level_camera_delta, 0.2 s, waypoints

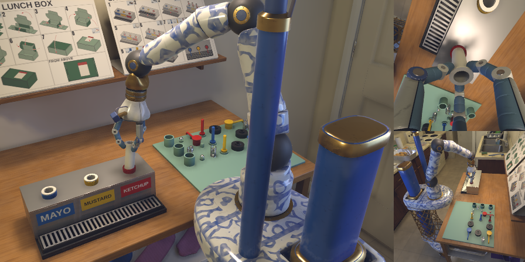R -188 596 1010, -13 99 -10, -53 1 85, 24, tips 0 -18 146, 19 11 146, -18 11 146. Base. Camera 790, 1 47 88, 100 -2 0

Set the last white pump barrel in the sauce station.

R495515485517500491485t500507497i485494493m514495494 B500500500
